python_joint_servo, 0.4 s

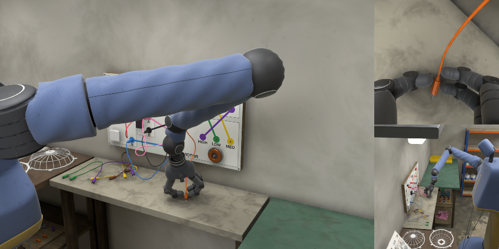R joints 104 47 -128 118 -48 -24 -153, 744 -262 833, 39 5 -92, 57 -80 20, 13, tips 0 -18 158, 15 17 160, -15 16 160. Torso joints 699. Base. Camera -398 -933 1526, 83 48 -29, 50 -87 -1
arm.servo_j([1.816, 0.818, -2.241, 2.063, -0.846, -0.426, -2.679])
arm.gripper.move(0.013)
arm.move_thumb(0.000, -0.018, 0.158)
arm.move_index(0.015, 0.017, 0.160)
arm.move_middle(-0.015, 0.016, 0.160)
torso.move(0.699)
base.move(0.000, 0.000, 0.000)

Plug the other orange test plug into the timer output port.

arm.gripper.move(0.003)
arm.move_thumb(0.000, -0.016, 0.159)
arm.move_index(0.015, 0.009, 0.160)
arm.move_middle(-0.015, 0.012, 0.160)
